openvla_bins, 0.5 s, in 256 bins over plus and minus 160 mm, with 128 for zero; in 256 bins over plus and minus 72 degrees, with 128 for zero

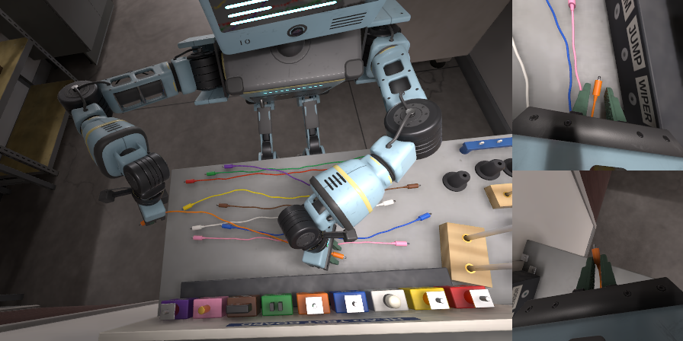R -295 131 683, -30 60 74, -51 -76 41, 12. L 210 224 661, 58 50 64, -31 86 -39, 26. Base. Camera 734, -14 -40 -91

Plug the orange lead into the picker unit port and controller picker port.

128 128 128 128 128 128 1 128 129 130 129 128 128 0 128 128 128
